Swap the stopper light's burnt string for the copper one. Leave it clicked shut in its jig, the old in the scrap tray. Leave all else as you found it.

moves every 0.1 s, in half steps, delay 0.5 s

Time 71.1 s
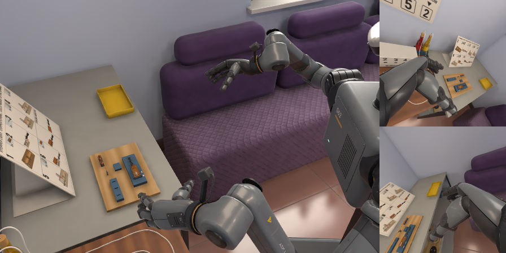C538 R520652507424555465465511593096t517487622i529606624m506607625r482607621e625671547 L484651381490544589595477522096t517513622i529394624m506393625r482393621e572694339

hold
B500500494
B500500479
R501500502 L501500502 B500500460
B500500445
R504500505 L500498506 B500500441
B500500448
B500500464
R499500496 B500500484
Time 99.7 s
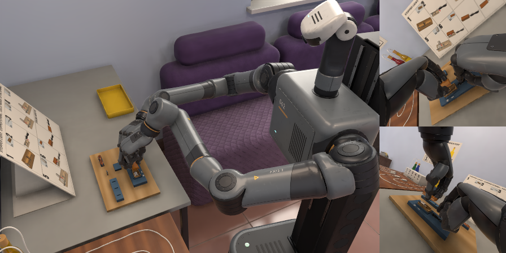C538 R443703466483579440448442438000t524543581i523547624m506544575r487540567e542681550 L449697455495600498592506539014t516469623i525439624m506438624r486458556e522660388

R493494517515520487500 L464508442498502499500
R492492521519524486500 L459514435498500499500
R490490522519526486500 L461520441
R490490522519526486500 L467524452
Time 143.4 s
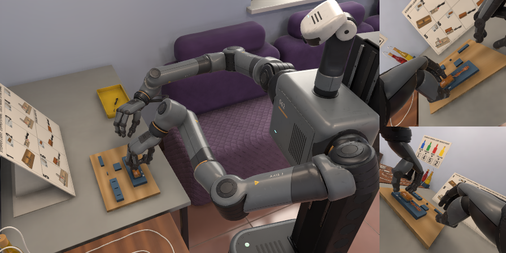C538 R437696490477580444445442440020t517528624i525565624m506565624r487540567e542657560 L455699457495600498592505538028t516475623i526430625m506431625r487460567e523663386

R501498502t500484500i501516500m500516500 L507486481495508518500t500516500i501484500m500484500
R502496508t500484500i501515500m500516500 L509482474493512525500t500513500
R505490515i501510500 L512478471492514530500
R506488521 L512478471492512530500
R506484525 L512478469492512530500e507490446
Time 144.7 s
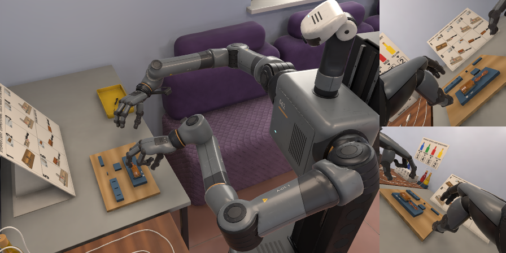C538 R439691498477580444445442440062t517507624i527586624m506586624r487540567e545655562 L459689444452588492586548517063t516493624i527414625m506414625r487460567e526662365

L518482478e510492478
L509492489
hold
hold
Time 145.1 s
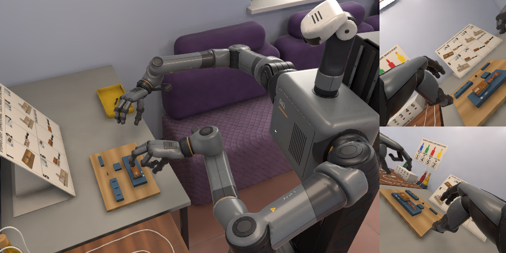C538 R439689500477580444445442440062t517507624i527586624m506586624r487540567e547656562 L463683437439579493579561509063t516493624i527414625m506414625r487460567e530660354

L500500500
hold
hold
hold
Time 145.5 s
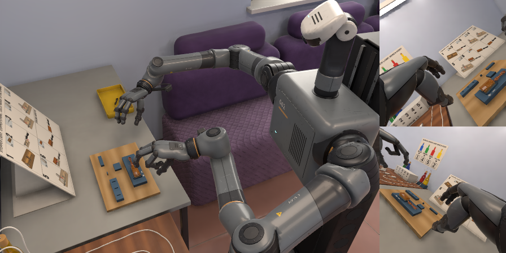C538 R439689500477580444445442440062t517507624i527586624m506586624r487540567e546657562 L466680433438578492578562508063t516493624i527414625m506414625r487460567e532657348

hold
hold
hold
hold
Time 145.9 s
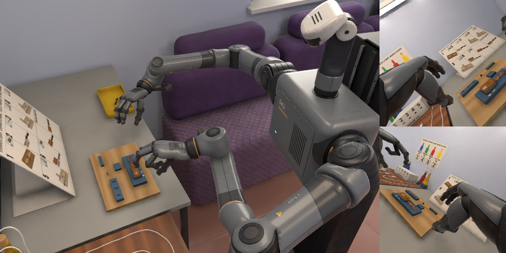C538 R439689500477580444445442440062t517507624i527586624m506586624r487540567e546657562 L466680433438578492578562508063t516493624i527414625m506414625r487460567e532657349

hold
hold
hold
hold
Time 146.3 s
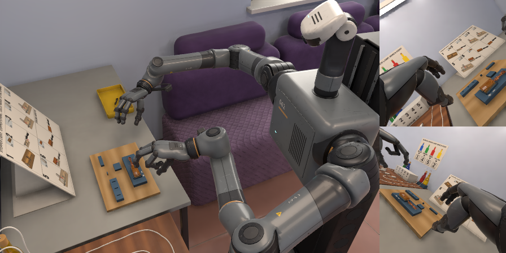C538 R439689500477580444445442440062t517507624i527586624m506586624r487540567e546657562 L466680433438578492578562508063t516493624i527414625m506414625r487460567e532657349

done
